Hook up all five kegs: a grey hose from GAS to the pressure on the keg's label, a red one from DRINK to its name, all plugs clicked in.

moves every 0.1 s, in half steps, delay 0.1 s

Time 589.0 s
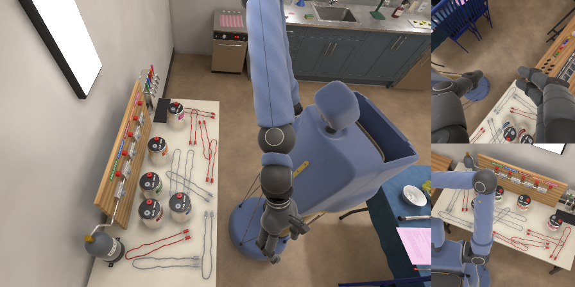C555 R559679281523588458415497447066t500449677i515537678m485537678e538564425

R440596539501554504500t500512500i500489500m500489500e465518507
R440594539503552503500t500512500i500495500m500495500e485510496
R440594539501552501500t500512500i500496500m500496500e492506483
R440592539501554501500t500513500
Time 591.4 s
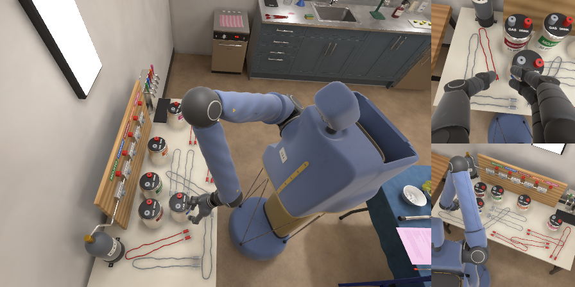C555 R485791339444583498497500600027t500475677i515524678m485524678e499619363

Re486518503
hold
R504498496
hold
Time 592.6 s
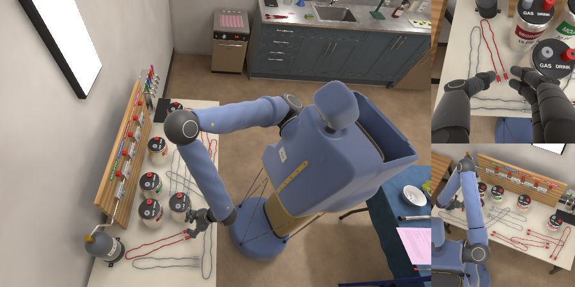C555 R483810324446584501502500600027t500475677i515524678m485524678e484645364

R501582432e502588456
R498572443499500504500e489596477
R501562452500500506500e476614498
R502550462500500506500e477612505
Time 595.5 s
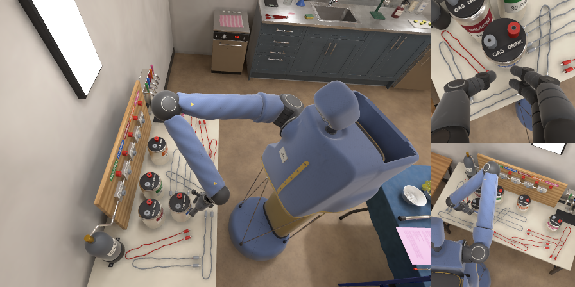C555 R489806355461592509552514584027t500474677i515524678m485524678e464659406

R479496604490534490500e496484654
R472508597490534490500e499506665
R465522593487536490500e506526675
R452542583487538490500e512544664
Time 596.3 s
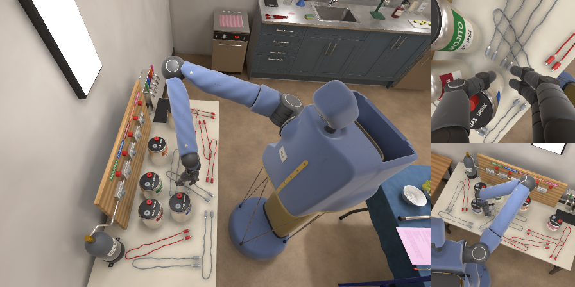C555 R471819394481598508589514543027t500474677i515524678m485524678e465667467

R448586503489530491500e502572534
R455576496489528491500e504580533
R463568494492526491500
R473556495493522493500e513598545
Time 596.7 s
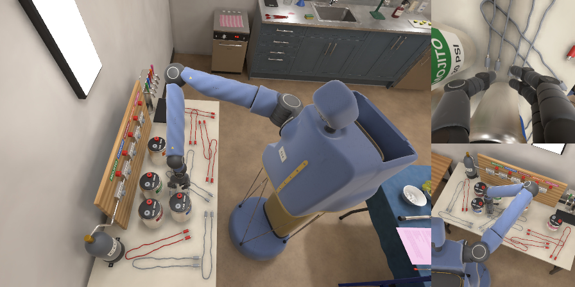C555 R459838395491599504598508519027t500474677i515524678m485524678e465682475

R482544493492518494500e520600553
R490530498493514496500e519574543
R496510496
hold
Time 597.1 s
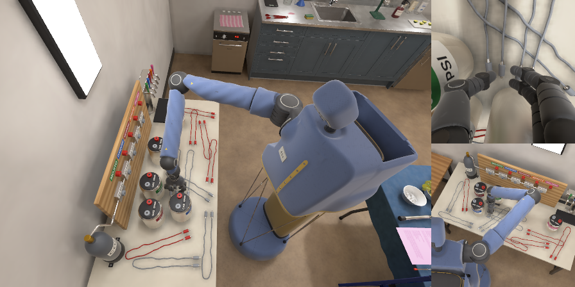C555 R455849395497600500600503505027t500474677i515524678m485524678e468699483

hold
hold
hold
hold
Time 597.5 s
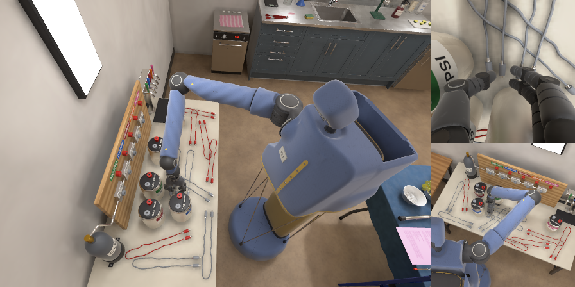C555 R455849394496600500600504505027t500474677i515524678m485524678e468700483

R504496499
hold
hold
hold
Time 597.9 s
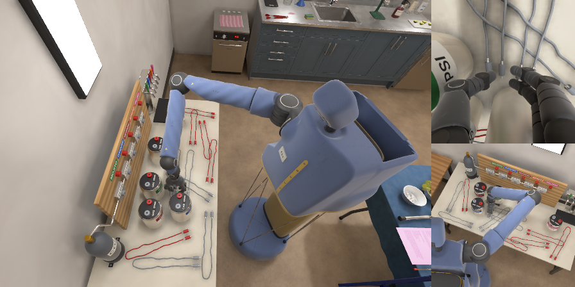C555 R455849394496600499600504505027t500474677i515524678m485524678e468700483

R500522500517498500500
R497544503528496500500
R497544500523496500500
R499532504510498502500
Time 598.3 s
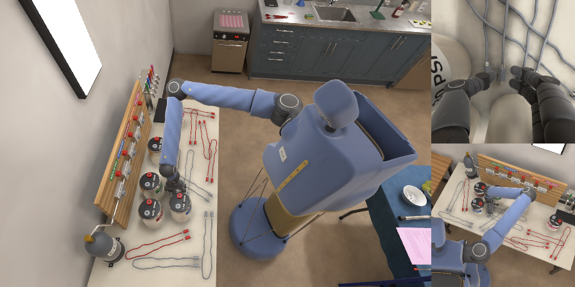C555 R454855395496599511600503507027t500474677i515524678m485524678e464703473

R503522506
R503516503
hold
hold
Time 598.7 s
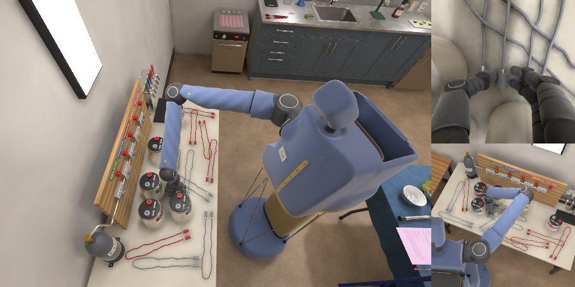C555 R454859396496599513600503507027t500475677i515524678m485524678e464706469

R501498499
hold
Rm500501500
hold
R500502497
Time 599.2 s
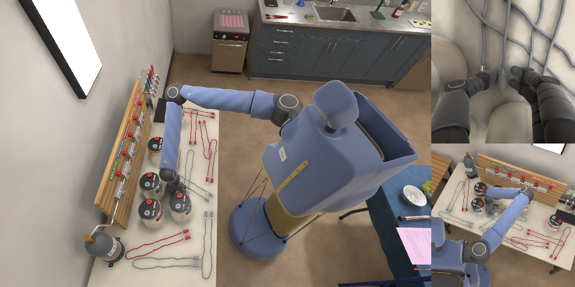C555 R454860396496599513600503507027t500475677i515524678m485524678e464706469

R497504497m500501500
hold
hold
R500502497
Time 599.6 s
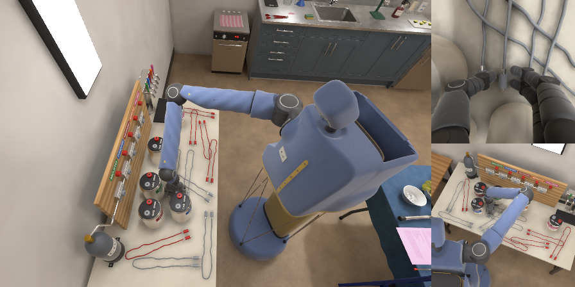C555 R454860396496599513600503508027t500475677i515524678m485525678e464707469

hold
hold
Rm500499501
Rt500504500i500495500m500497501
Rt500505500i500494500m500496501
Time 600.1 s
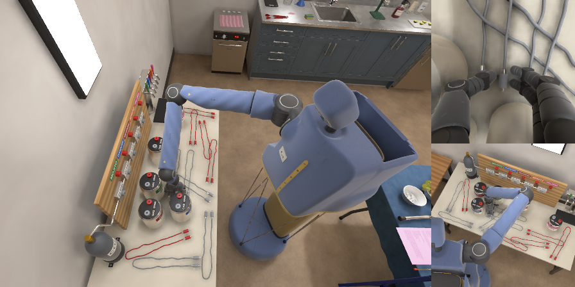C555 R453860396496599513600503508027t500475677i515523678m485525678e464707469

Rt500505500i500494500m500496500
Rt500505500i500494500m500495500
Rt500505500i500494500m500495500
Rt500505500i500494500
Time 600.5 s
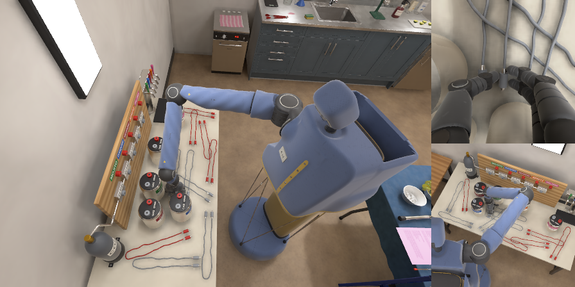C555 R454860395496599513600503508017t500480677i515517678m485523678e464707469

Rt500499500i500499499m500495500
Rt500499500i500499499
Rt500505498i500494498m500498499
Rt500517494i500488496m500492497
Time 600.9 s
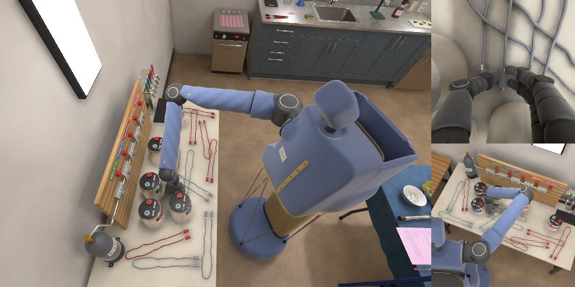C555 R453860395496599513600503508014t500481677i515515678m485520678e464707469

Rt500525488i500481492m500485494
Rt500526487i500479490m500481493
hold
hold
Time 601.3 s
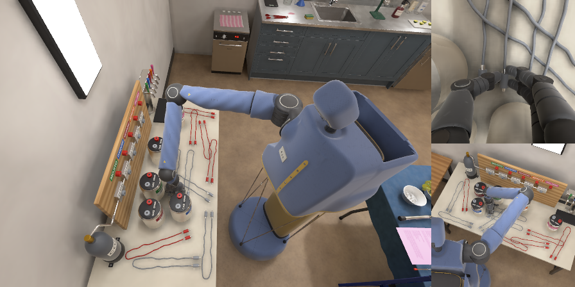C555 R453860395496599513600503508009t500485676i515514678m485520677e464707469

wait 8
R503498500
R503488500
R501476499
R501456499e499472504
R501444499e498462507
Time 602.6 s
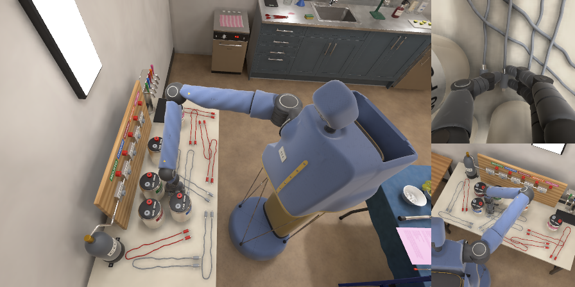C555 R453858395496599513600503507009t500485676i515513678m485520677e464706469

R501458499
R501482499
hold
hold
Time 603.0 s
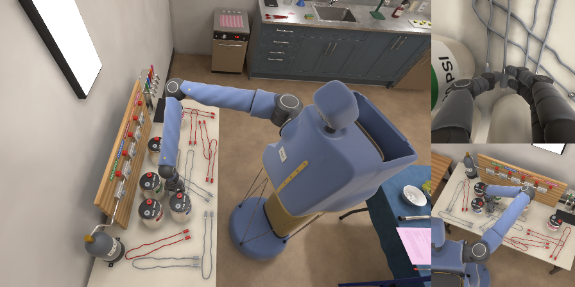C555 R453850396496599513600504507009t500485676i515513678m485520677e464700471

hold
R516478502493508496500
R528456509486516491500
R536436523478524483500
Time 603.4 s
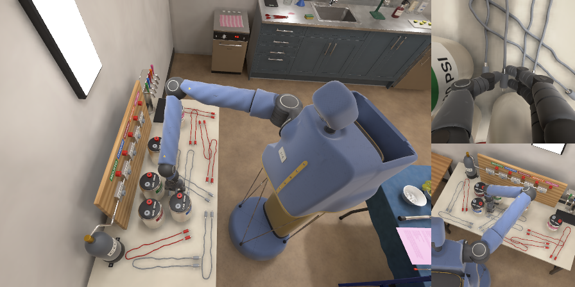C555 R454849395497599511600502505009t500485676i515513678m485520677e464699473

R541424530472530474500
R535414539468534467500
R529412544467536460500
R522408551465538456500
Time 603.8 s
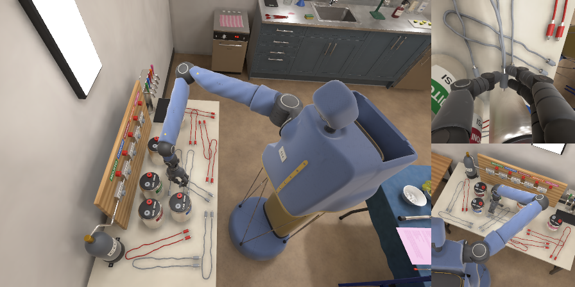C555 R463832402517598489597481483009t500485676i515513678m485520677e475695499

R515402555467538454500e586488620
R510396560468536453500e583488603
R506390561468536456500e586492598
R503388558472534463500
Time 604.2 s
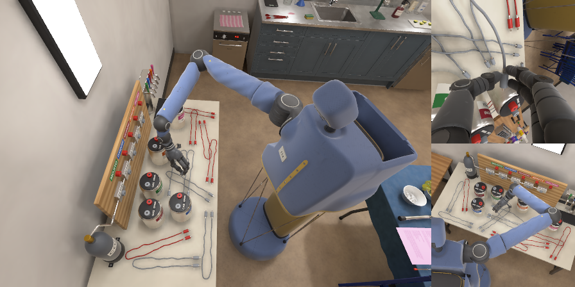C555 R466812414539583459578447467009t500485676i515513678m485520677e493693525

R503384555475532468500
R503382552479530473500
R502382551482528478500
R502380548486528483500
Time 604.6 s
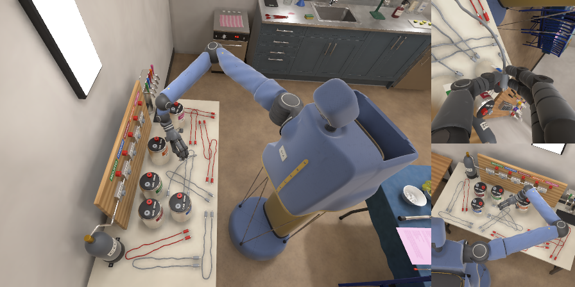C555 R467790424543567439559428462009t500485676i515513678m485520677e513691543

R503380547489526486500
R502378545490526487500
R502380542493526487500
R502380542495526489500
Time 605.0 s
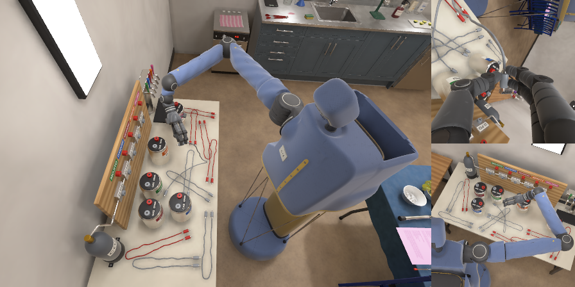C555 R467762435534557425541419458009t500485676i515513678m485520677e533690556

R501378541496524490500
R502380540496524490500
R502384537497524491500e560510522
R504390533497524491500e556516521
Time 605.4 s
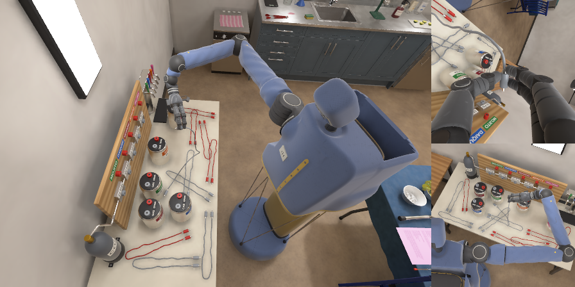C555 R466737444523553418527416453009t500485676i515513678m485520677e550690564

R502386531497524491500e549516516
R502398528497522491500
R502412523499520493500
R503420517499518493500
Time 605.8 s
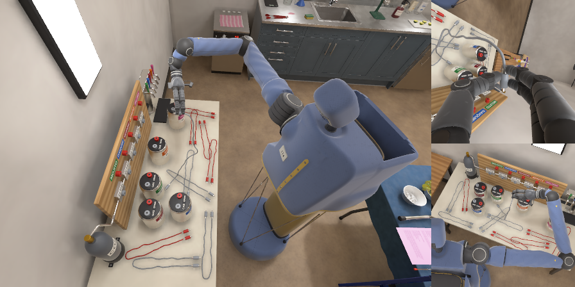C555 R466718450513551415516414451009t500485676i515513678m485520677e560693567

R504426513499516493500
R504434510499516493500
R504440507499514496500
R504448504499512496500
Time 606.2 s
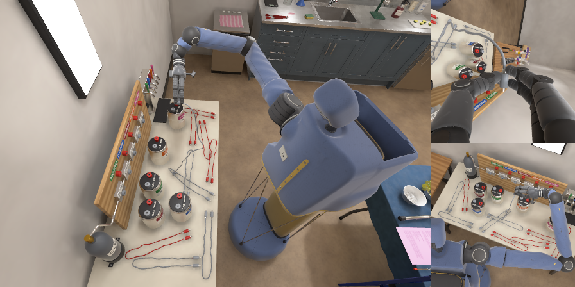C555 R466701454503551414504414450009t500485676i515513678m485520677e564694568

R504458501499512496500
R504472499
hold
hold
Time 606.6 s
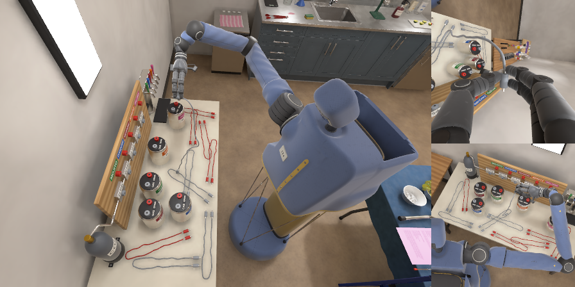C555 R466694455498550413499413450009t500485676i515513678m485520677e566694568

R501498499
hold
hold
hold
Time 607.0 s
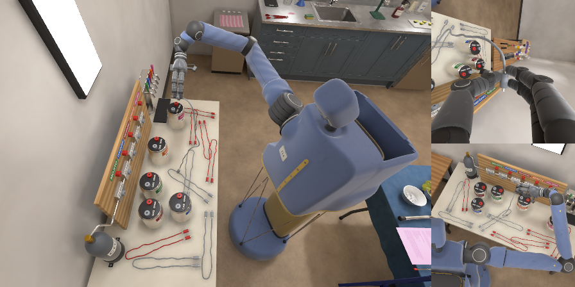C555 R466694455498550413499413450009t500485676i515513678m485520677e566694568

hold
hold
hold
hold
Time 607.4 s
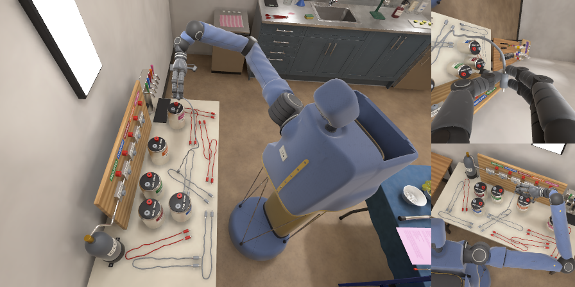C555 R466694455498550413499413450009t500485676i515513678m485520677e566694568

hold
hold
hold
hold
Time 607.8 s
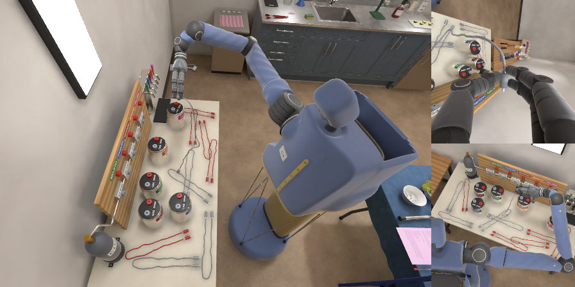C555 R466694455498550413499413450009t500485676i515513678m485520677e566694568

hold
hold
hold
hold
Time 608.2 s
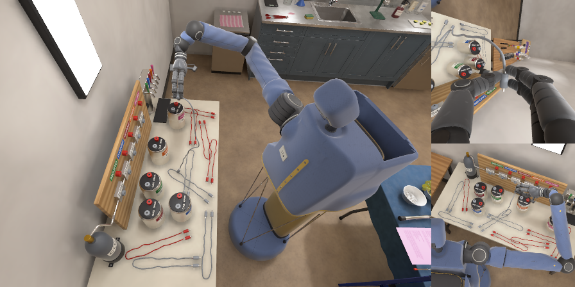C555 R466694455498550413499413450009t500485676i515513678m485520677e566694568

hold
R503518497
R503542497e513514504
R504562499
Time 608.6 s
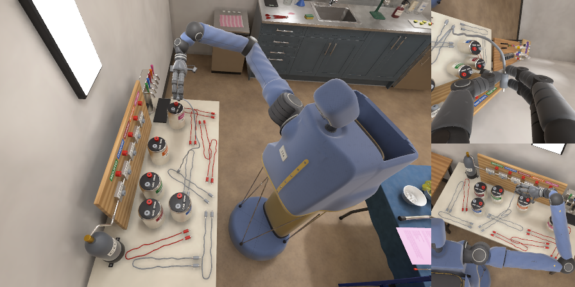C555 R466695455498550413499413450009t500485676i515513678m485520677e566694569

R501576501503502500500
R490592507511504500500
R477598514517506500500
R464598523518508499500
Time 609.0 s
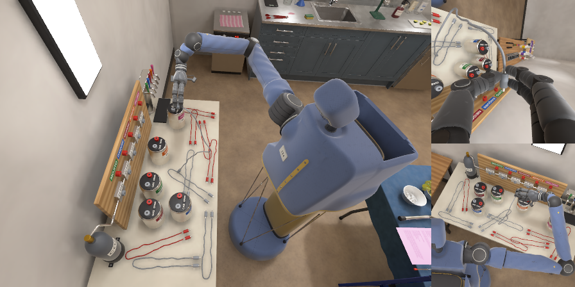C555 R464715456497554416498416446009t500485676i515513678m485520677e570696569

R457598530520508500500
R451594536521506499500
R450590537523504500500
R447586540523504500500
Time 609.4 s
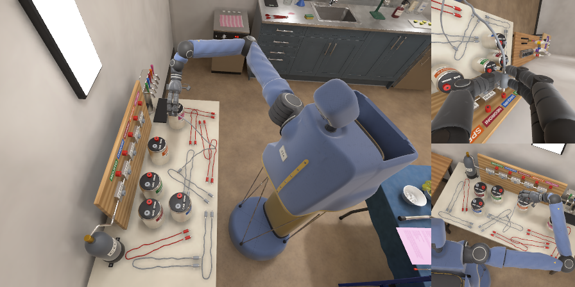C555 R454737463494565424495424436009t500485676i515513678m485520677e565694568

R446584544525504500500
R444582546527504499500
R443582547528504498500
R440580550531502498500
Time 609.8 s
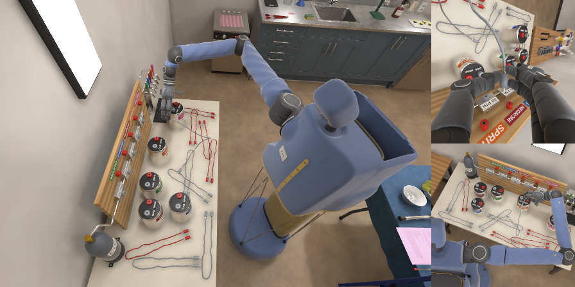C555 R441756473494577436493436424009t500485676i515513678m485520677e554691565

R440576553533500499500
R440574553535500499500
R440570550537500498500
R443562544538498496500
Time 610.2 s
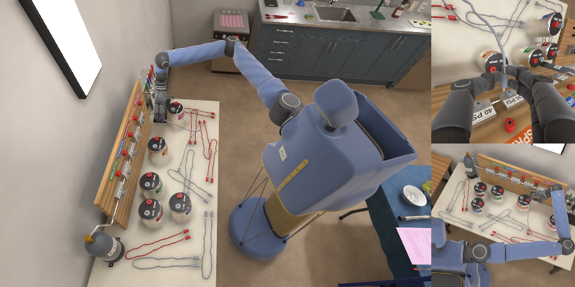C555 R428774485496589455492455411009t500485676i515513678m485520677e539690559

R444554537537498495500e410476448
R450546529534498495500e412474443
R452536522534496495500e412476441
R459532512531496495500e419484442
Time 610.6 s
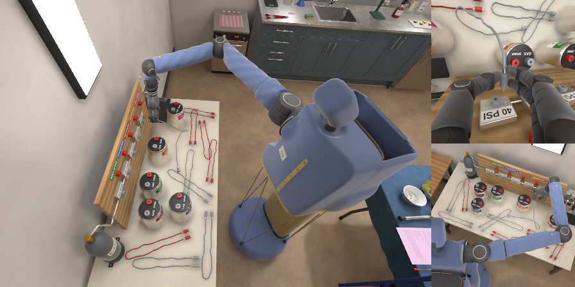C555 R417786494501597477493477403009t500485676i515513678m485520677e521687549

R467520504524498496500e434482449
R483508500e460486467
R494498497506500500500e479490481
R503494500e493496493
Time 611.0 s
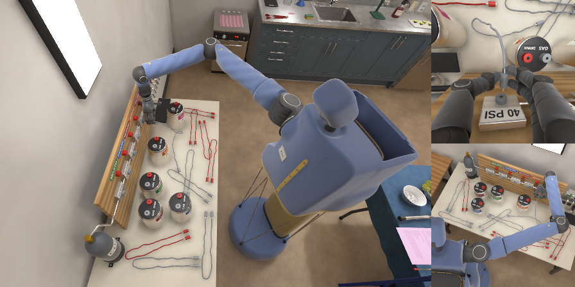C555 R411791495504599490494490401009t500485676i515513678m485520677e509683540

Re493502496
R503494497501500501500
hold
hold
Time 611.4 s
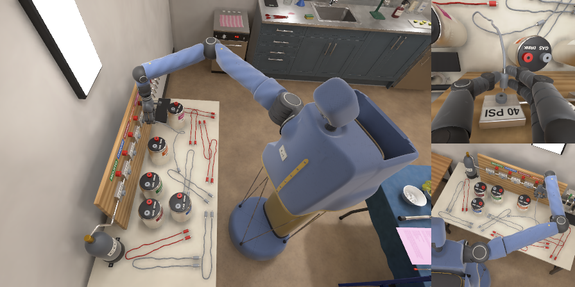C555 R411790496503600491494491401009t500485676i515513678m485520677e509682540

hold
hold
R504494499
hold
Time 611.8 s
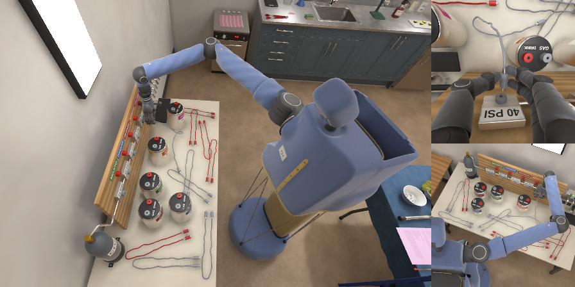C555 R411791495503600491494491401009t500485676i515513678m485520677e509683540

hold
hold
hold
hold
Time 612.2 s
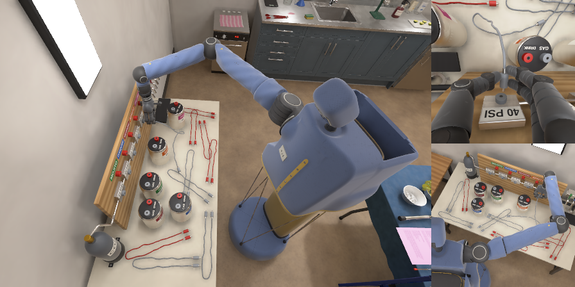C555 R411791495503600491494491401009t500485676i515513678m485520677e509683540

hold
hold
hold
hold
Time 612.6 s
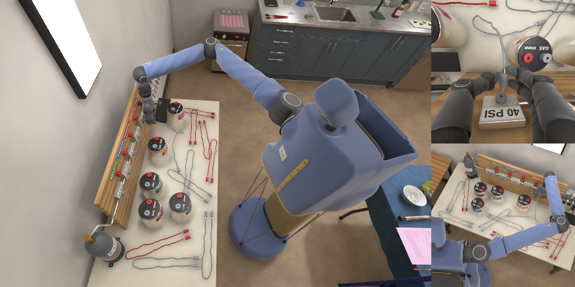C555 R411791495503600491494491401009t500485676i515513678m485520677e509683540

R491498506e485494484
R480502508e474486476
R479500507e475488477
R483498500500498500500e478492480
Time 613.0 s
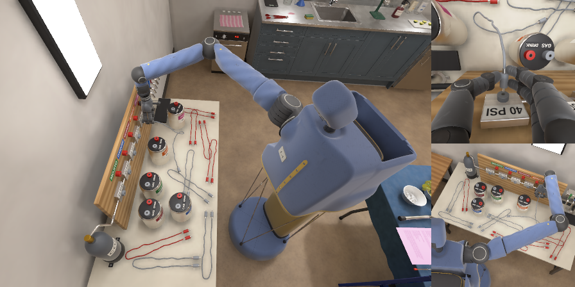C555 R408791497503600491494491401009t500485676i515513678m485520677e507681538

R492504500e483504486
R493500498500500500500e486504488
R497504497e486506488
R497504497
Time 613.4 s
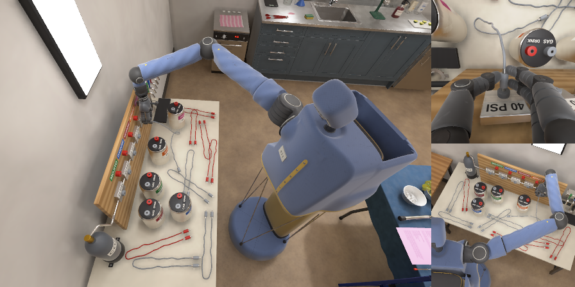C555 R405793497504600491495491401009t500485676i515513678m485520677e504680536

R496500499
R494496500
R493494498
R492496500
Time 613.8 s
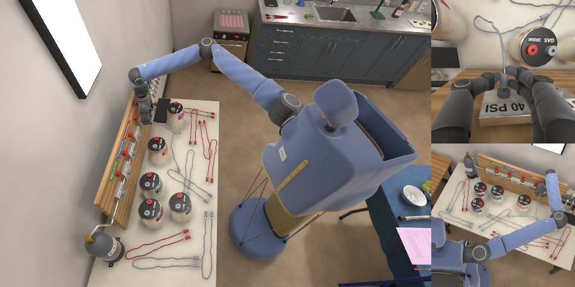C555 R404793497504600491495491401009t500485676i515513678m485520677e503680535

R493496498
hold
hold
hold
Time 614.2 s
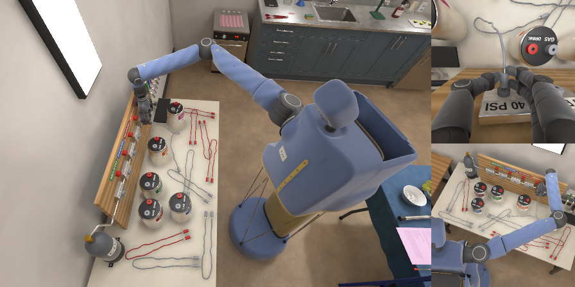C555 R404793497504600491495491401009t500485676i515513678m485520677e502680534

hold
R493496498
R487494498
R482494498
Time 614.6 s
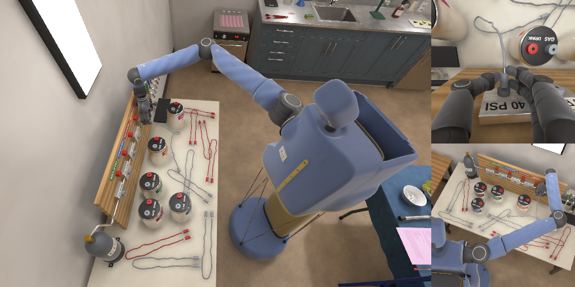C555 R403793497504600491495491401009t500485676i515513678m485520677e502680534

R477496500
hold
hold
hold
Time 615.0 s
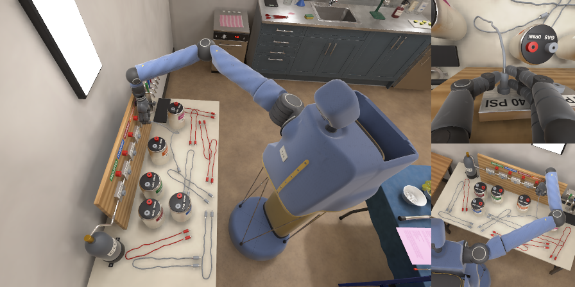C555 R402793497505599491495491401009t500485676i515513678m485520678e500680532

hold
R483498500t500529484i500475488m500477490
R480498500t500530483i500474487m500476489
R479498498i500473487
